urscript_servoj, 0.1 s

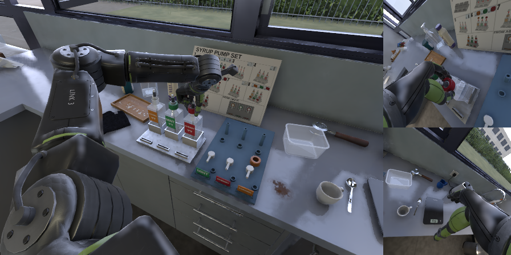R joints 98 23 -61 80 -119 100 -132, 584 -108 372, 0 0 -100, 100 0 0, 96, tips 15 -12 123, 21 106 124, 4 106 125, -13 107 122, -28 104 102. L joints 116 70 -120 103 62 -94 108, 461 483 174, 0 0 -100, -23 -97 0, 28, tips 15 -24 124, 24 -67 125, 6 -67 125, -10 -40 63, -21 -40 56. Torso joints 450. Base. Head 48 41. Camera 80 64 578, 50 56 -66, 74 -67 0
servoj([1.7141, 0.4007, -1.0723, 1.3933, -2.0807, 1.7432, -2.3114]) # right
rq_move(0) # right
set_thumb([0.015, -0.012, 0.123]) # right
set_index([0.021, 0.106, 0.124]) # right
set_middle([0.004, 0.106, 0.125]) # right
set_ring([-0.013, 0.107, 0.122]) # right
set_little([-0.028, 0.104, 0.102]) # right
servoj([2.0269, 1.2168, -2.1005, 1.7895, 1.0797, -1.6394, 1.8770]) # left
rq_move(180) # left
set_thumb([0.015, -0.024, 0.124]) # left
set_index([0.024, -0.067, 0.125]) # left
set_middle([0.006, -0.067, 0.125]) # left
set_ring([-0.010, -0.040, 0.063]) # left
set_little([-0.021, -0.040, 0.056]) # left
set_torso([0.450])
set_base([0.000, 0.000, 0.0000])
set_head([0.8398, 0.7123])

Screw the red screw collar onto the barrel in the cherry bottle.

servoj([1.7137, 0.3997, -1.0732, 1.3907, -2.0817, 1.7418, -2.3128]) # right
servoj([2.0472, 1.3944, -2.0721, 1.8907, 0.9976, -1.3774, 1.4016]) # left
rq_move(219) # left
set_thumb([0.018, -0.059, 0.111]) # left
set_index([0.022, -0.050, 0.120]) # left
set_middle([0.006, -0.049, 0.118]) # left
set_ring([-0.010, -0.040, 0.060]) # left
set_little([-0.020, -0.041, 0.055]) # left
